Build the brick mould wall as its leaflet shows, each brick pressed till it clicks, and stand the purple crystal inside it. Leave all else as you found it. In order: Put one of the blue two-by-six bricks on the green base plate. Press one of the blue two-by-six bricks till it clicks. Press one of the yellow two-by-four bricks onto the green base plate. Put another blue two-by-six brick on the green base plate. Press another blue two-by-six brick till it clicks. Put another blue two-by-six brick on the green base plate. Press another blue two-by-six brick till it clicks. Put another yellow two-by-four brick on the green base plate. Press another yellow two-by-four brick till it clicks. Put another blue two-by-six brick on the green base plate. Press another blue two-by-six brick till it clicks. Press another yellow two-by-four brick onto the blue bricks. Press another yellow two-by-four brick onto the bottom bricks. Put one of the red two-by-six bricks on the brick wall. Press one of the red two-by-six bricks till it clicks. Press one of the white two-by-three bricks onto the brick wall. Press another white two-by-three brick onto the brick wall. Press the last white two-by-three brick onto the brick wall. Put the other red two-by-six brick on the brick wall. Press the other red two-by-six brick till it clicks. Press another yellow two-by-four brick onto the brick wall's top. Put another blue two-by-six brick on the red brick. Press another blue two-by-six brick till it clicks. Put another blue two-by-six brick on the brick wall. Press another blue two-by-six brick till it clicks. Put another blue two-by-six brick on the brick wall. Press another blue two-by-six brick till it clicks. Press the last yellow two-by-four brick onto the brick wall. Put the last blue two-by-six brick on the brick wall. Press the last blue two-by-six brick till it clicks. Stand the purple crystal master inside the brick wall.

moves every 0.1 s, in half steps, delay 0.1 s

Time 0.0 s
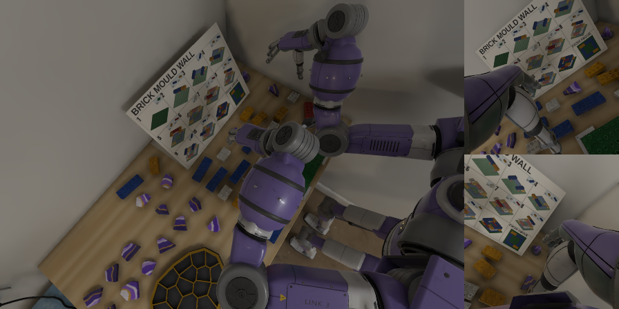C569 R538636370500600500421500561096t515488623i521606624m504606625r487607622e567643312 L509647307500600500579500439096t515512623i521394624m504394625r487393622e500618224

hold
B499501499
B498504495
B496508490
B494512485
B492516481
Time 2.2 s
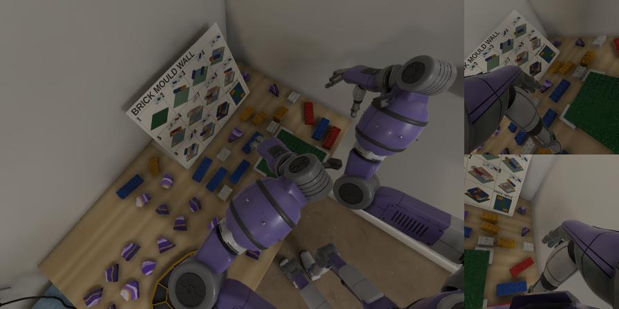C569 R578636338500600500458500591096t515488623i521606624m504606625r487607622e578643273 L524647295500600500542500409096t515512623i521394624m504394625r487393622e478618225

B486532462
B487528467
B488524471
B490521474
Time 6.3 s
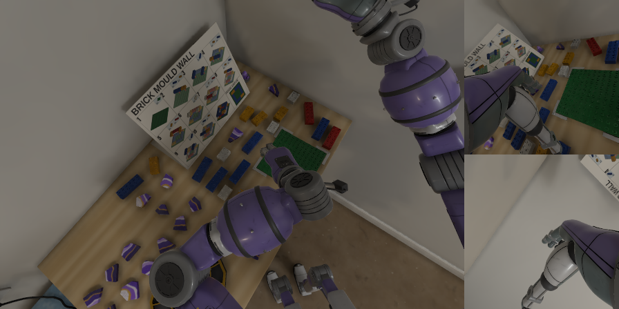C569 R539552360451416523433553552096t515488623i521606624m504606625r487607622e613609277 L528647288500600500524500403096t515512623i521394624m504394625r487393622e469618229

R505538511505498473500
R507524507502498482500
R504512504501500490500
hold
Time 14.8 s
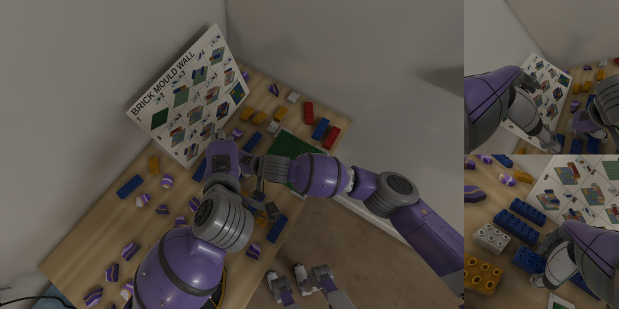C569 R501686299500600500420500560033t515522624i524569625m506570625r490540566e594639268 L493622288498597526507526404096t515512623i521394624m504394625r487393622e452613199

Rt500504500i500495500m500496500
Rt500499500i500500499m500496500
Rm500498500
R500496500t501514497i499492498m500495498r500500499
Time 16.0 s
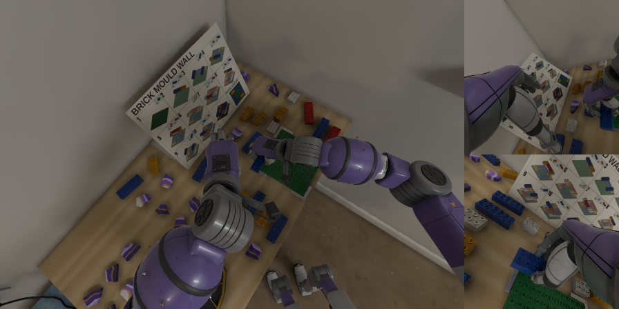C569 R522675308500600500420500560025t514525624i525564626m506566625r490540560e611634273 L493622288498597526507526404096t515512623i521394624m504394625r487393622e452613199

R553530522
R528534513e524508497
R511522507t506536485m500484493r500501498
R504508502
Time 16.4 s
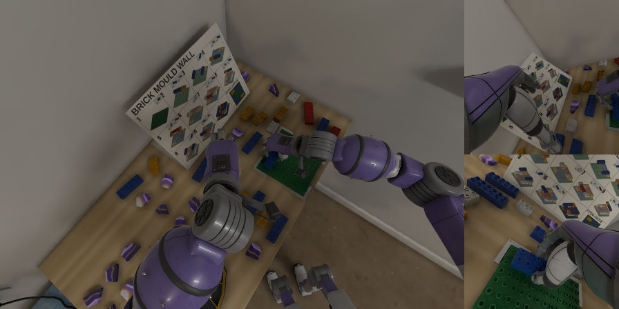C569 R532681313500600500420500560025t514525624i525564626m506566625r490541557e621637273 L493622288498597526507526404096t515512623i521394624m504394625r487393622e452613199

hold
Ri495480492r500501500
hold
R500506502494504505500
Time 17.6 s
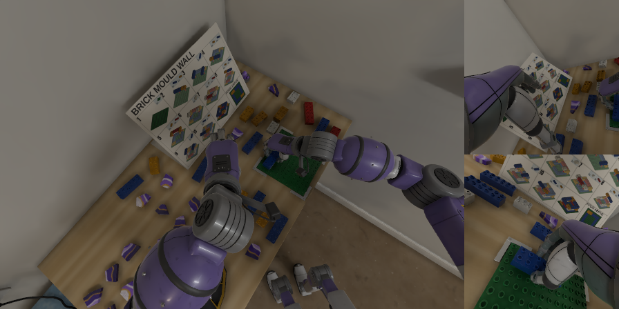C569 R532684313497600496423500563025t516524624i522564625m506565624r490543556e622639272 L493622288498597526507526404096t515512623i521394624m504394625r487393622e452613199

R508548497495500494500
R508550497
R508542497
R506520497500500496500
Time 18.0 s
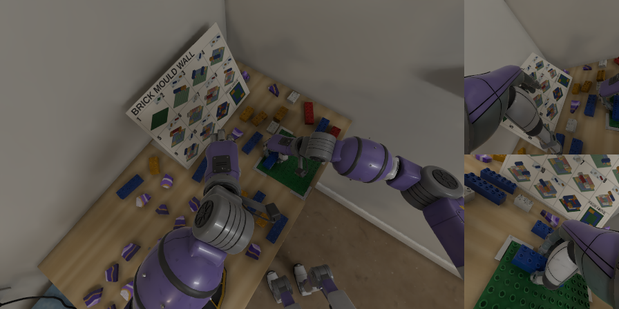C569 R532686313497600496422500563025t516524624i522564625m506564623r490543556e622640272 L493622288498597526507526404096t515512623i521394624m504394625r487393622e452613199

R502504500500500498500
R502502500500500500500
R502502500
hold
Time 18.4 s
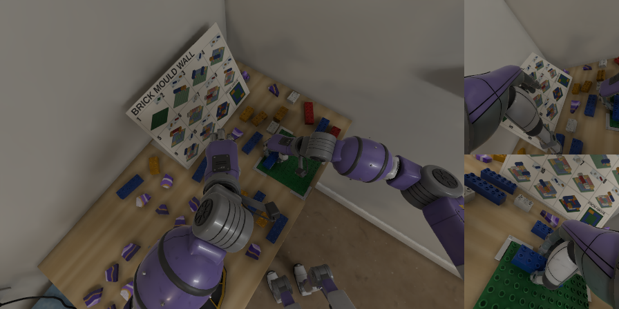C569 R532685313497600496422500563025t516524624i522565625m506565624r490543556e622640272 L493622288498597526507526404096t515512623i521394624m504394625r487393622e452613199

hold
R500502500
R500500500
R500496500
R500492500t503536486i499480493
R500492500
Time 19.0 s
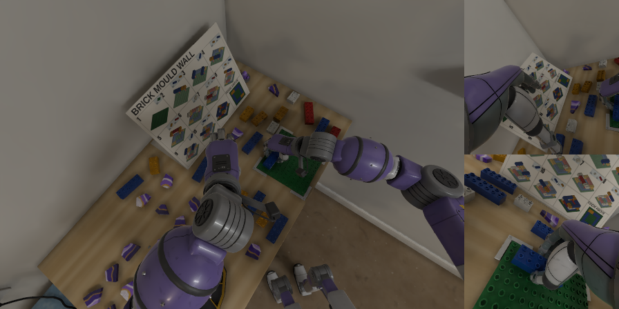C569 R532684313497600496422500563025t516524624i522565625m506565624r490543556e622639272 L493622288498597526507526404096t515512623i521394624m504394625r487393622e452613199

hold
hold
hold
R498502500504494498500
R498502498506488495500
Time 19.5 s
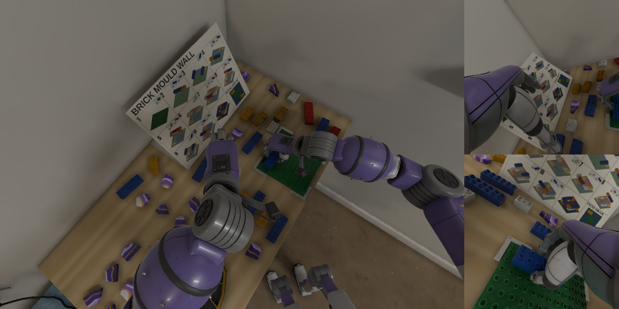C569 R532684313497600496422500563025t516524624i523565625m507565624r490543556e623639272 L493622288498597526507526404096t515512623i521394624m504394625r487393622e452613199

R498504498506490495500
hold
R500506500
R500508500
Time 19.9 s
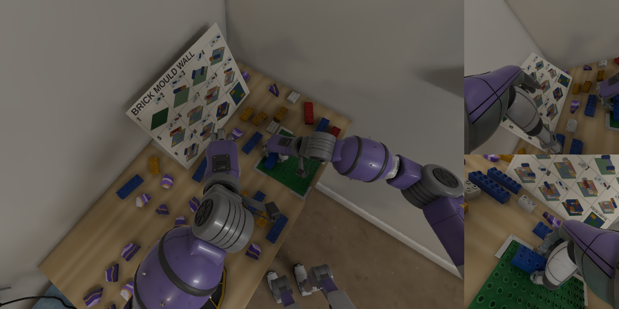C569 R532685313500600499419500558025t516524624i523565625m507565624r490543556e622639272 L493622288498597526507526404096t515512623i521394624m504394625r487393622e452613199

R502516498
R504524498498500498500
R506536497496500496500
R508548497495500494500
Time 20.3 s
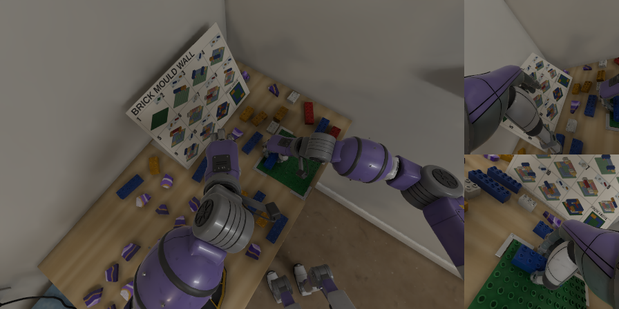C569 R532685313499600499419500558025t516524624i523564625m507565624r490543556e622639272 L493622288498597526507526404096t515512623i521394624m504394625r487393622e452613199

R510550497
R508546497
R506532497497500494500
R502514498500500498500e502498502
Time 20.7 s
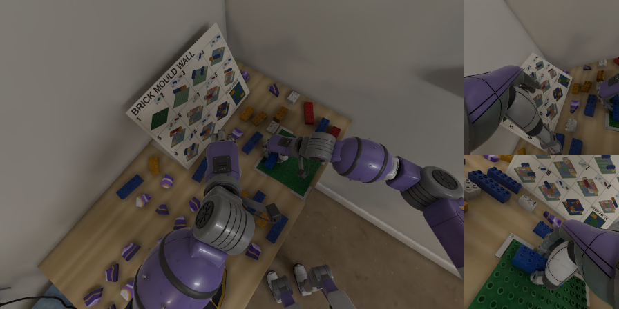C569 R532686313499600499419500558025t516524624i523564625m507565624r490543556e622640272 L493622287498596526507526404096t515512623i521394624m504394625r487393622e452613199

R502512498
hold
hold
hold
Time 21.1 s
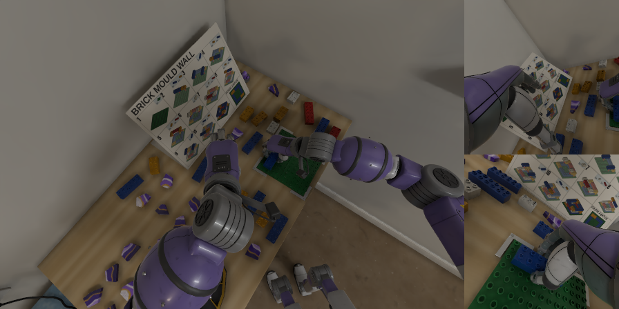C569 R532685313499600499419500558025t516524624i523564625m507565624r490543556e622639272 L493622288498597526507526404096t515512623i521394624m504394625r487393622e452613199

R500506500t502528491i498485495m499488495
R500502500500500500500t501510498i499495499m500496499
R500500500t500499500i500501500m500501500
R500498500t500499500i500501500
R500480500t500499500i500502500m500502500
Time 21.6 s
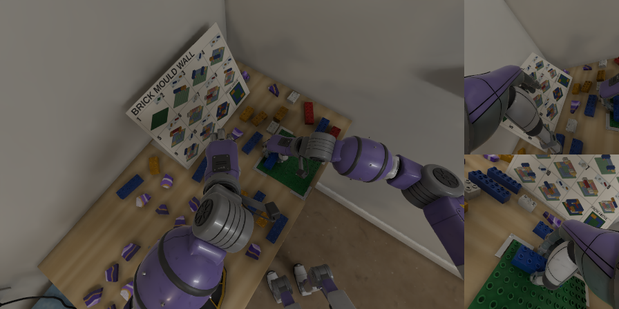C569 R532685313499600499419500558028t516523624i523565626m507566625r490543556e622639272 L493622288498597526507526404096t515512623i521394624m504394625r487393622e452613199

R502460498t500499500i500502500m500502500
R509460495t500496500i500506500m500505500r500499501
R519478488500498498500i500507500m500505500r500499505
R528496483t499498500m500504501r500498506
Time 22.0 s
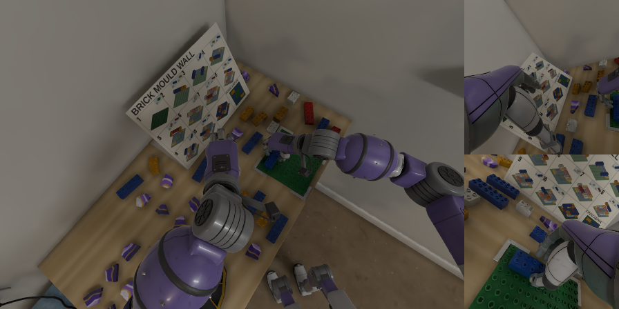C569 R533679312499600499419500558036t516519624i523570626m507570625r490542557e625636273 L493622288498597526507526404096t515512623i521394624m504394625r487393622e452613199

R528504481502498500500t499501500m500503501r500498506
R521510488r500499505
R507514495500500498500t500501500
R502524500498500496500r500500502
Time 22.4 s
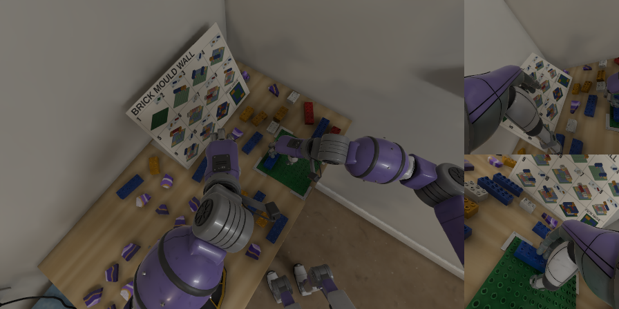C569 R538679309499600500418499557040t515519624i523574626m507574626r490540564e630637272 L493622288498597526507526404096t515512623i521394624m504394625r487393622e452613199

R504534500495500494500
R508542497493500493500i501501500
R510552497493500491500i501502500
R510554497
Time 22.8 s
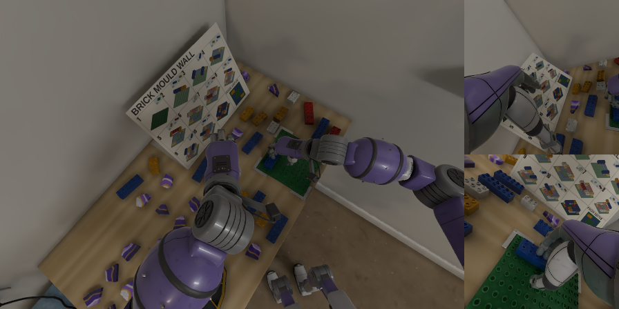C569 R538681309500600500418501557038t515519624i523572625m507573624r490540566e629638272 L493622287498596526507526404096t515512623i521394624m504394625r487393622e452613199

Ri501504501m499503503
hold
Ri501505502m499504504
Ri501506502m499505504
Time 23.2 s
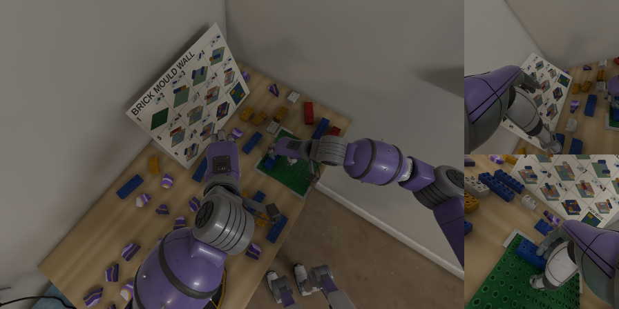C569 R538682309499600501418499557037t515519624i523571624m506572623r490540566e629639272 L493622287498596526507526404096t515512623i521394624m504394625r487393622e452613199

hold
R510544497t500497500i502511501m499509504
R506524497495500494500t500494500i502515501m499514504
R500500500500500498500i502517501m499515504e502492502
R489478495500500500500i502516501m499515504e495484507
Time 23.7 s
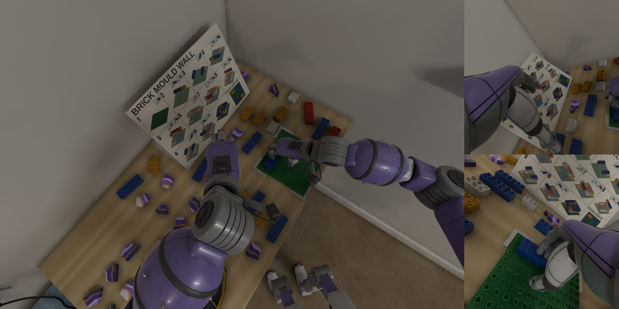C569 R539682309499600501418499557045t515516624i524576625m506576625r490540566e630639272 L493622287498597526507526404096t515512623i521394624m504394625r487393622e452613199

R476460487i501513500m500513502e481478510
R453458461498498498500i500501500m501502500e461482511
R431464440498496498500i499493500m501494498e445486508
R417480425498496498500i499492500m501492498e430494504
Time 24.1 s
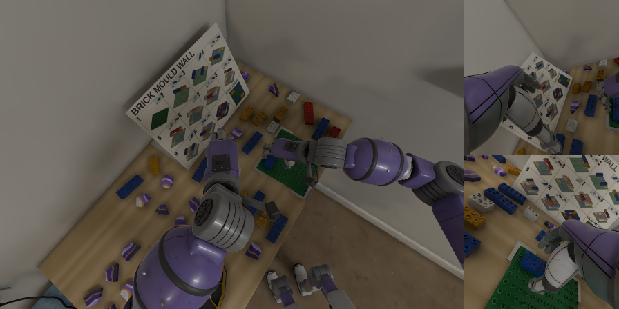C569 R532674303499600501417499556059t515513624i525588626m506588627r490540566e627635273 L493622288498597526507526404096t515512623i521394624m504394625r487393622e452613199

R419490427500496498500e427498498
R448496452i500497500e453500497
Ri500499500
R500500498
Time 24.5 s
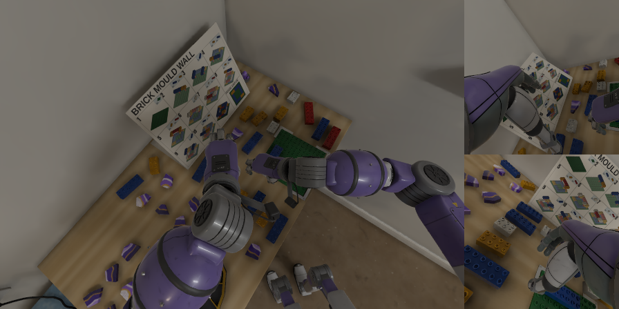C569 R518672291500600500416500554053t515513624i524581626m507581626r490540566e613634274 L493622288498597526507526404096t515512623i521394624m504394625r487393622e452613199

hold
R493502495i500499500
R464504470500498500500t500505500i499497500m500497500
R433508441498496500500t500501500i500498500m500498500
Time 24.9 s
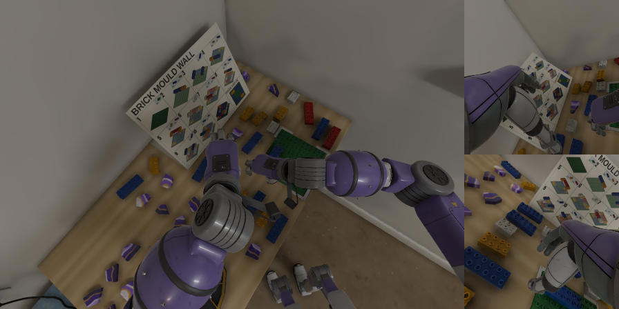C569 R517672290500600500416500554052t515514624i524580626m507581626r490540566e613634274 L493622288498597526507526404096t515512623i521394624m504394625r487393622e452613199

R426514434500496500500t500506499i500497499m500497499
R437522443500496500500t500499500i500501500m499500500
R457530459i500501500
R475532477m500501500
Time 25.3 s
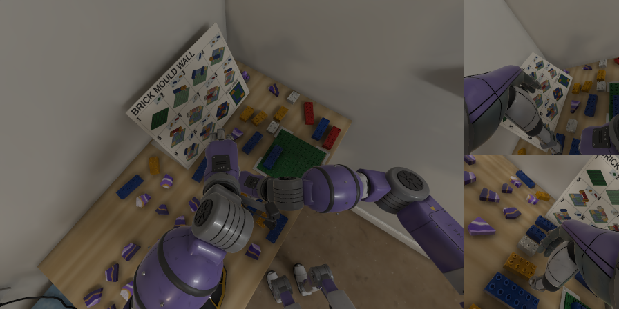C569 R503676278500600500414500552047t515517624i524578625m506579625r490540566e600637270 L493622288498597526507526404096t515512623i521394624m504394625r487393622e452613199

R489522491e491506495
hold
R500500500
hold
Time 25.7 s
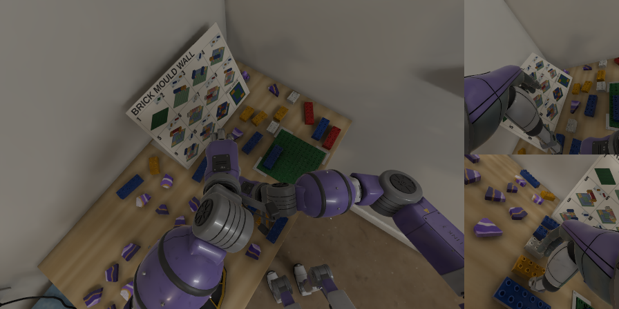C569 R501679276500600500414500552049t515515624i524579625m506579625r490540566e597638269 L493622288498597526507526404096t515512623i521394624m504394625r487393622e452613199

R500502500t500503500i500497500m500497500
R500516500t500505500i500495500m500495500
R500530500500498500500t500505500i500495500
R500532500t500504500i500495500m500495500
R500526500t500504500i500495500m500495500
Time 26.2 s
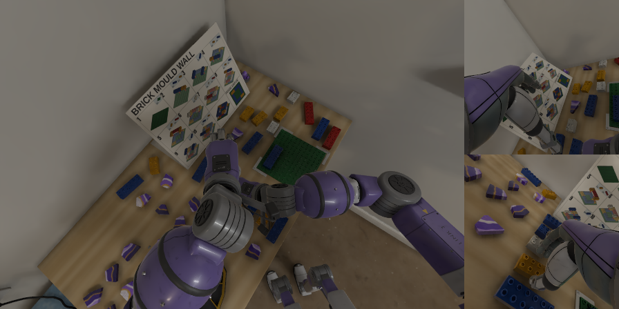C569 R501683275500600500414500551040t515519624i524574625m506575625r490540566e597640268 L493622288498597526507526404096t515512623i521394624m504394625r487393622e452613199

R502518500t500504500i500495500m500495500
Rt500504500i500495500m500496500
R500506500t500504500i500495500m500496500
R498502500t500499500i500499500m500495500
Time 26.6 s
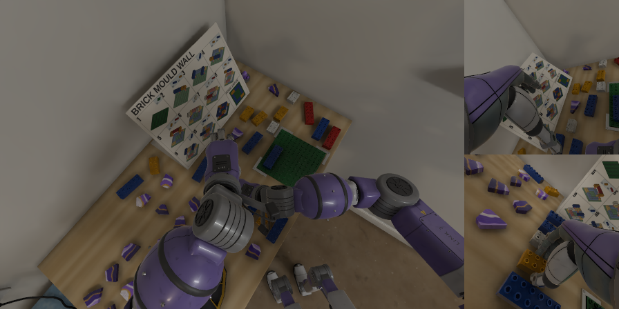C569 R501686276500600500414500551030t515523624i524568626m506568625r490540566e597642267 L493622288498597526507526404096t515512623i521394624m504394625r487393622e452613199

Rt500506499i500497499m500498499
Rt502520494i499491497m500493497r500501498
Rt503533488i498484495m499487494r500500497
Rt504536486i497483495m499485494r500500497
R500496500i497482494m499484493r500500497
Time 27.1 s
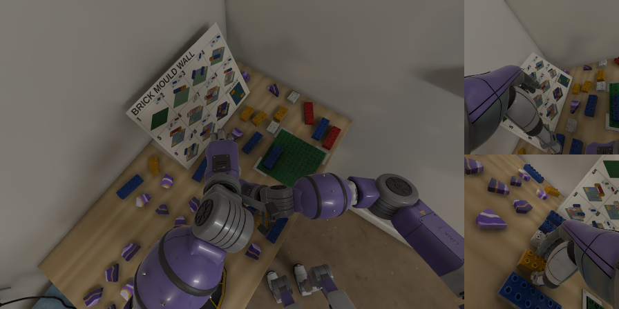C569 R501686275500600500414500551026t515525624i524566625m506567625r490541564e597642267 L493622288498597526507526404096t515512623i521394624m504394625r487393622e452613199

R500472500r500500497
R505446506i498481493r500500497
R524434529500502500500r500501497
R545440557e543462525
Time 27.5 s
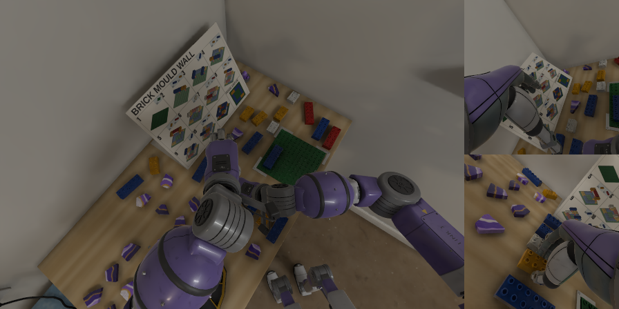C569 R501679276500600500414500551025t515526624i523566625m506567625r490540560e599638270 L493622288498597526507526404096t515512623i521394624m504394625r487393622e452613199

R564456581500504500500r500501498e559466525
R575470594500504500500
R580484597500504500500i498482494r500501498
R578492596500504500500
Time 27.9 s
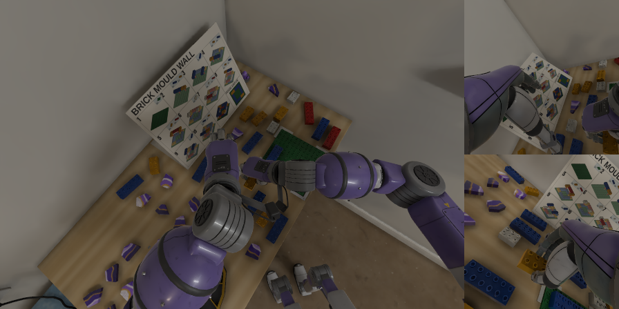C569 R516670294500600500415500553025t515526624i523566625m506567624r490542557e612633274 L493622288498597526507526404096t515512623i521394624m504394625r487393622e452613199

R578498598500506500500
R578504600
R578512598500504498500
R573520590500504498500
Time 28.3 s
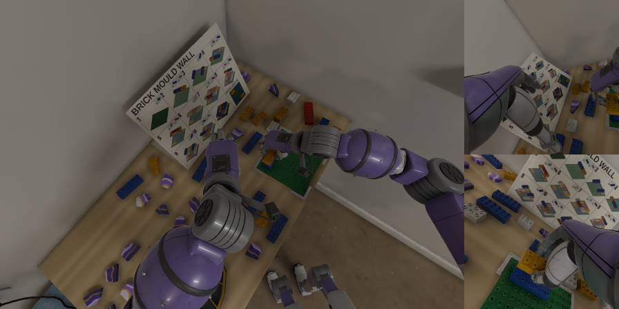C569 R530670312500600500417500556025t515526624i524566625m506567624r490542556e621632275 L493622288498597526507526404096t515512623i521394624m504394625r487393622e452613199

R561532577500504500500e522500497
R547542559
R526546533502502500500
R509548511
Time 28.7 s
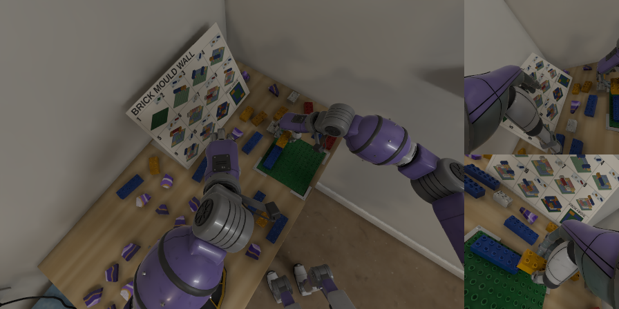C569 R544677330500600499418500558025t515526624i524566625m506567624r490542556e625634274 L493622288498597526507526404096t515512623i521394624m504394625r487393622e452613199

R500530502
R500510500
hold
hold
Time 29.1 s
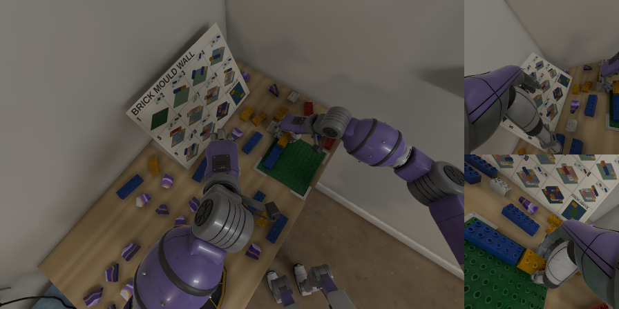C569 R545682330500600500418500558025t515526624i524566625m506567624r490542556e625635273 L493622288498597526507526404096t515512623i521394624m504394625r487393622e452613199

R496502496
R494504497498500500500
R494506497
R498506498
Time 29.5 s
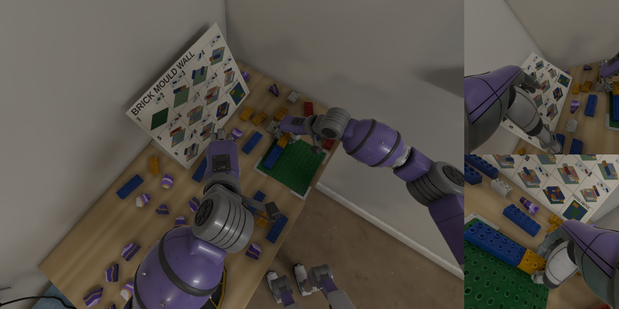C569 R544683330500600499418500558025t515526624i524566625m506567624r490542556e624636273 L493622288498597526507526404096t515512623i521394624m504394625r487393622e452613199

R500506500
R500506500
R502512500
R504522498498500498500
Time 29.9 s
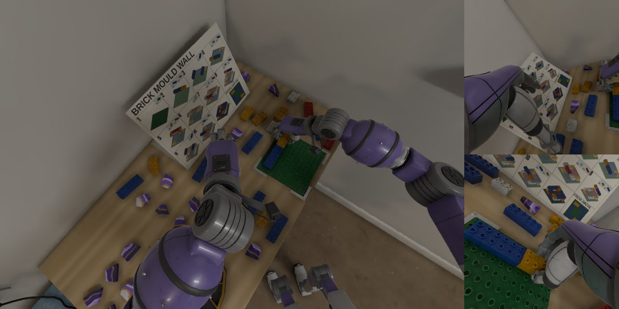C569 R544684330500600500418500558025t515526624i524566625m506566624r490542556e624636273 L493622288498597526507526404096t515512623i521394624m504394625r487393622e452613199

R506532497498500496500
R506542497497500494500
R506542497
R508532497
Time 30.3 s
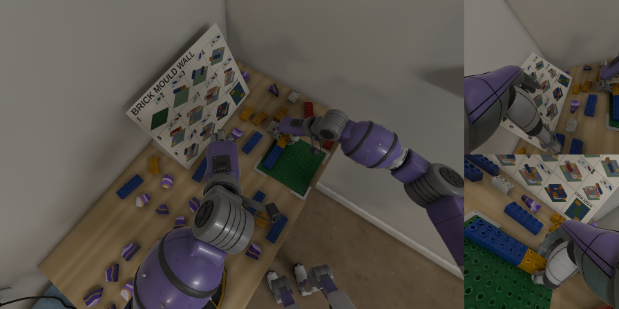C569 R544685330500600499418501558025t515526624i524566625m506566623r490542556e623637273 L493622287498596526507526404096t515512623i521394624m504394625r487393622e452613199

R504520498498500498500
R502506500498500500500
R502504500
R502504500500500500500
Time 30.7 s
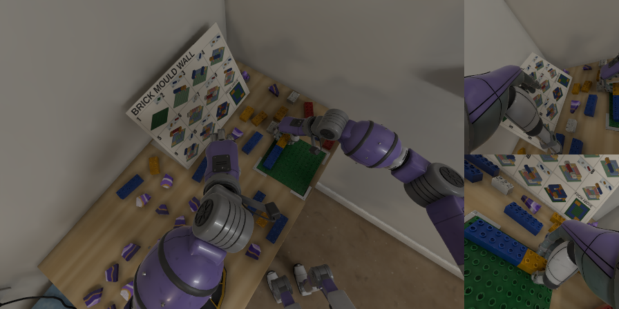C569 R544685330500600499418501558025t515526624i524566625m506566624r490542556e623637273 L493622288498597526507526404096t515512623i521394624m504394625r487393622e452613199

hold
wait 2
Li501500500r500508501
Li502500500m501500500r500538496
Li502500500m502500500r502563471
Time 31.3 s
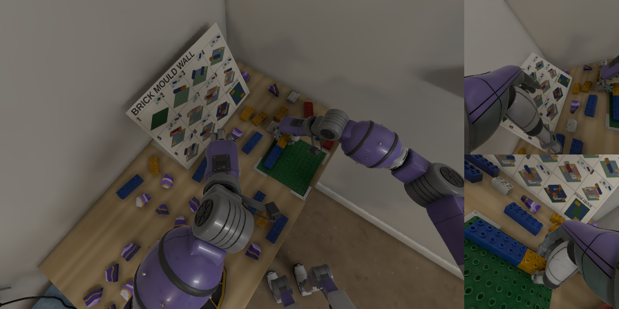C569 R544685330500600499418500558025t515526624i524566625m506566624r490542556e624637273 L493622288498597526507526404096t515512623i522394624m504394625r488399622e452613199

Lr502552450
Lr503526455
Lr501504474
hold
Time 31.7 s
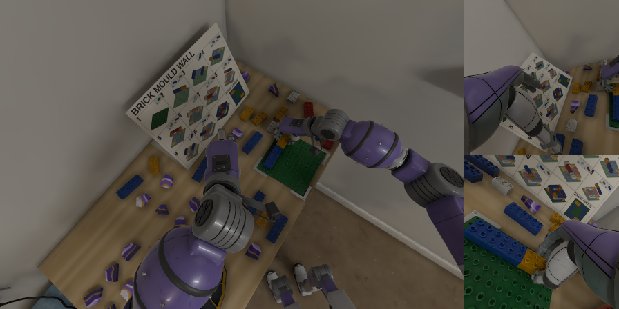C569 R544685330500600499418500558025t515526624i524566625m506566624r490542556e624637273 L493622288498597526507526404096t515512623i523394624m506394625r490460576e452613199

Lr500499496
R500504500t502519495i499491498m500492498 L489500507496490500500t500495501i501509501m500506500
R500502500t500501500i500499500m500499500 L472500519492470499500t500489501i501514501m500511500r500500499
Rt500499500i500501500m500501500 L455514529488450497500t500489501i500514500m500512500
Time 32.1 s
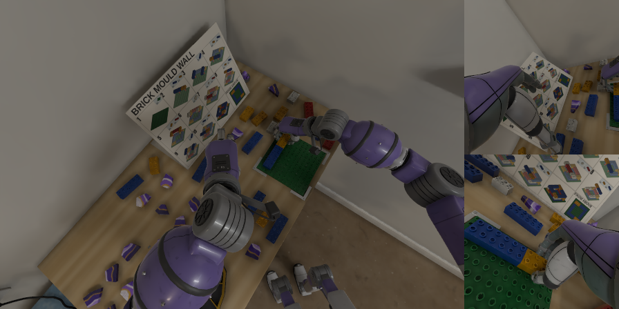C569 R544685330500600499419500558026t515525624i524566625m506567624r490542556e624637273 L491622289497597524513524404095t515509624i524401625m506397625r490460567e453613202

R500502500t500499500i500502500m500501500 L446538534485438496500t500487500i500511500m500512500
R500486500t500499500i500502500m500502500 L438564537483434494500t500488500i500511500m500512500
R500458500t500498500i500502500m500503500 L438586537485434492500t500488500i500506500m500512500e523518546
R502424500500502502500t500492500i500508500m500509500r500499504 L442600535487438491500t500494500i500505500m500505500e523526540
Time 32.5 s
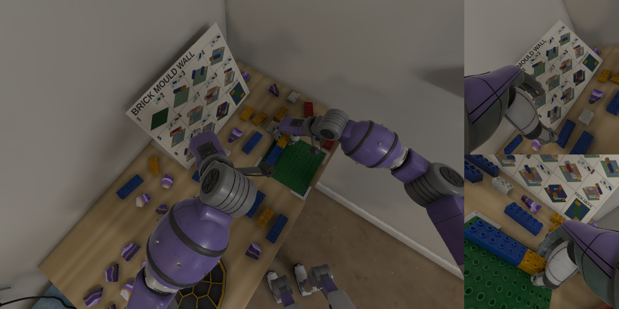C569 R544684330500600499418501558031t514523624i524569625m506569624r490542556e624637273 L481629295494599512549514414067t515495624i524415625m506411625r490460566e456614210

R504396498i500509500m500509501r500498506 L449610530489446491500t500496500m500504500e522534534
R507382495502502502500m500506501r500498506 L458616523493456493500t500497500i500503500e519540524
R513376494504504504500t501498500r500499505 L468620518495466494500t500488499i499507500m500506499r500500498
R519372490505508507500r500500504e529444507 L477618511498476496500t500498500i500501500m500501500r500500499
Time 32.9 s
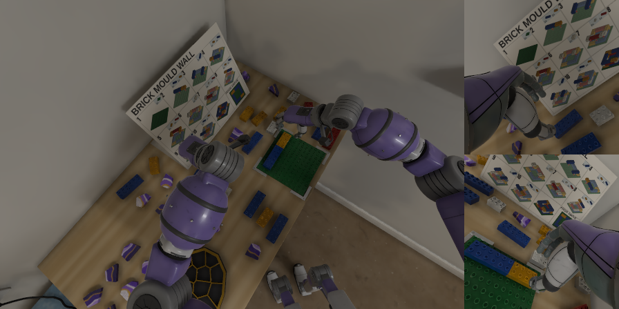C569 R545661329498600501420498559047t514515624i524578625m506578625r490540562e627625276 L470655301498600501581502442052t515487624i524420625m506419625r490460566e462623218

R522376485505510509500e533444504 L487604508498484498500t500502500i500498500r500500501
R528378483507512511500e536450500 L492584503r500500501
R534380480510514513500r500500501e540456495 L496566500500496500500
R541380475514516515500e549458490 L498544500
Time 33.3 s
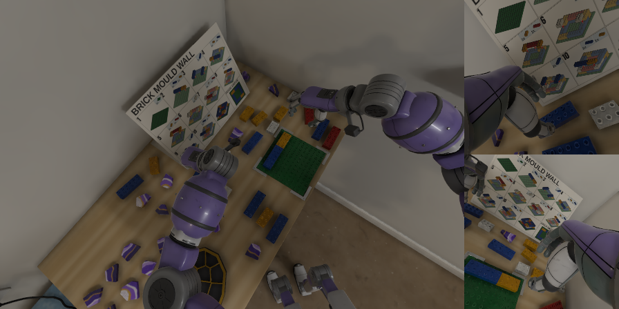C569 R549637327492600505424491564048t515515624i524578625m506578625r490540565e633617276 L467674303500600499587500450050t515486624i524420625m506420625r490460566e464630219

R547384470516520514500 L500520500
R555390468518522516500
R560394461522524520500
R566404458524528519500
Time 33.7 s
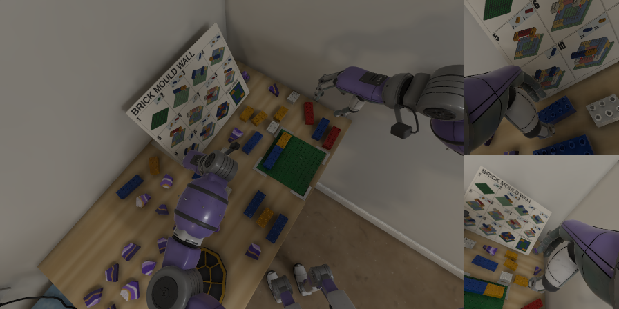C569 R559612321483597519436474572048t515515624i524578625m506578625r490540566e644609273 L467679303500600500587500451052t515486624i524420625m506420625r490460566e464632218

R569414454528530519500
R565440456528530517500
R560470461526526515500
R541492473517518510500
